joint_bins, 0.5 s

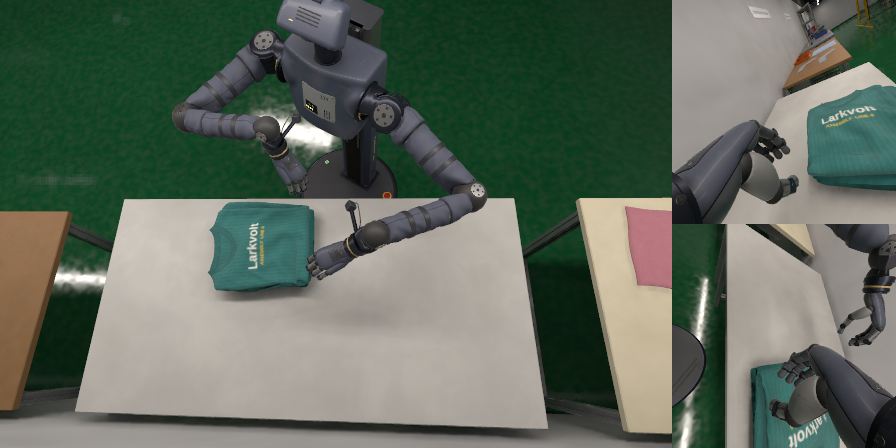R joints 83 19 -73 125 76 -84 19, 348 45 1020, 11 -19 -97, 14 97 -18, 32, tips 15 23 124, 21 71 126, 4 70 125, -13 71 122, -27 72 109. L joints 43 74 -34 115 88 -50 3, 523 273 1031, 17 -26 -95, -82 49 -28, 33, tips 15 -23 124, 21 -70 125, 4 -71 125, -13 -71 122, -28 -73 110. Torso joints 677. Base. Camera 689 517 2107, -25 -24 -94, -55 83 -6

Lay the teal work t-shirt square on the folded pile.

118 186 150 151 134 134 135 86 128 128 128 128 128 128 128 128 128 128 128 128 128 128 128 164 113 127 129 116 78 153 88 128 128 128 128 128 128 128 128 128 128 128 128 128 128 128 128 128 128 128
